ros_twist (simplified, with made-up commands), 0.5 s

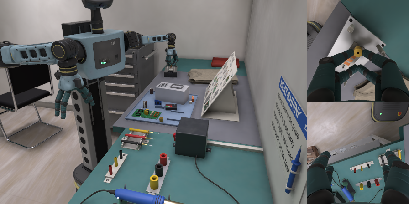R 378 -423 220, 0 0 -100, 0 100 0, 112, tips 19 -66 131, 19 66 131, -19 66 131, -19 -66 131. L 77 721 70, 13 -6 -99, 41 91 0, 14, tips 19 15 130, 19 -15 130, -19 -5 127, -19 5 127. Base. Camera 1098 -873 602, -55 72 -42, 80 60 -2

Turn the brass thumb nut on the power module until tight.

right_twist: {linear: {x: 0.000, y: 0.000, z: 0.000}, angular: {x: 0.00, y: 0.00, z: 0.00}}
right_gripper: {position: 0.112}
right_thumb: {thumb_x: 0.000, thumb_y: 0.000, thumb_z: 0.000}
right_index: {index_x: 0.000, index_y: 0.000, index_z: 0.000}
right_middle: {middle_x: 0.000, middle_y: 0.000, middle_z: 0.000}
right_ring: {ring_x: 0.000, ring_y: 0.000, ring_z: 0.000}
left_twist: {linear: {x: -0.004, y: -0.005, z: 0.000}, angular: {x: 0.00, y: 0.00, z: -0.33}}
left_gripper: {position: 0.000}
left_thumb: {thumb_x: 0.000, thumb_y: 0.008, thumb_z: 0.003}
left_index: {index_x: 0.000, index_y: -0.010, index_z: 0.007}
left_middle: {middle_x: 0.000, middle_y: -0.008, middle_z: 0.005}
left_ring: {ring_x: 0.000, ring_y: 0.011, ring_z: 0.007}
cmd_vel: {linear: {x: 0.000, y: 0.000}, angular: {z: 0.000}}
